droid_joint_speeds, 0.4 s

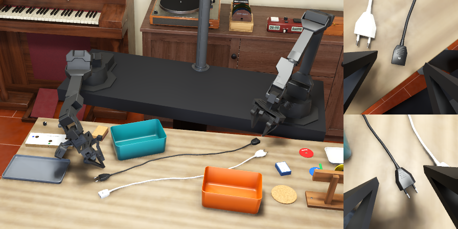R joints 15 59 37 34 76 71, 628 -202 66, 1 56 -83, 88 39 28, 59. L joints 27 -16 149 12 29 154, 278 334 66, 22 -23 -95, -69 -72 2, 60. Camera 1724 316 1137, -79 -19 -58, -25 97 2

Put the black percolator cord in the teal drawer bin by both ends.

[0.00, 0.05, -0.04, 0.00, 0.01, -0.02, 0.45, 0.00, 0.06, 0.00, 0.02, -0.07, 0.00, 0.16]
